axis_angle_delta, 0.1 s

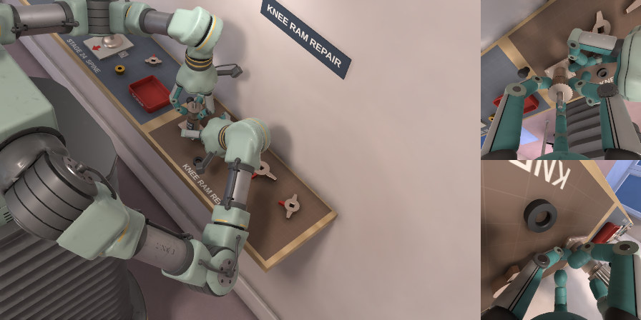R 480 -43 829, 9 69 -72, 8 72 69, 17, tips 0 11 140, 16 10 109, -16 9 109. L 480 -6 901, 0 0 -100, 2 -100 0, 31, tips 0 23 146, 21 -12 146, -21 -12 146. Base. Camera -84 -648 1814, 48 40 -79, 75 -65 12

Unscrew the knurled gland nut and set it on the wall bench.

right position: -0.1 0.0 -2.0; rotation: -0.88 0.47 0.00 1.9; gripper: 3.3; thumb: 0.0 -4.8 1.8; index: 0.0 0.0 0.1; middle: 0.0 0.0 0.0
left position: 0.2 0.0 0.0; rotation: -0.01 -0.01 1.00 31.5; gripper: 1.7; thumb: 0.0 -1.7 -0.8; index: -2.4 1.3 -1.4; middle: 2.3 1.3 -1.3
base: 0.0 0.0 0.0
